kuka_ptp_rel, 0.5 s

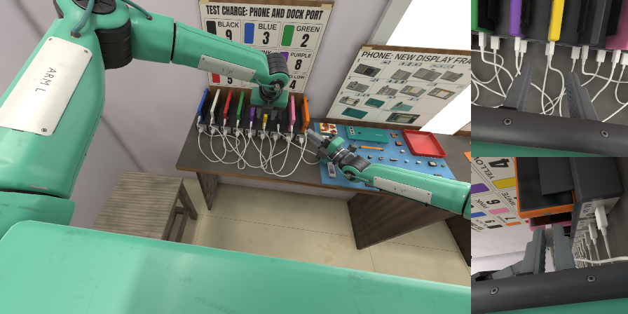R joints 62 53 -101 91 -109 -32 -92, 677 -208 82, 71 70 0, 1 -1 -100, 11. L joints 104 9 -116 85 -91 62 -106, 665 -28 167, 31 -1 -95, -6 -100 -1, 40. Torso joints 649. Base. Camera 129 9 630, 58 8 -81, 14 -99 0

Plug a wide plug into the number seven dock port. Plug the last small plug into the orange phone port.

R: PTP_REL {A1 -0.02, A2 0.09, A3 0.02, A4 0.13, A5 0.03, A6 -0.01, A7 -0.09}
R: GRIP(0.0)
L: PTP_REL {A1 -3.75, A2 -1.83, A3 6.99, A4 -26.62, A5 22.27, A6 24.07, A7 -30.92}
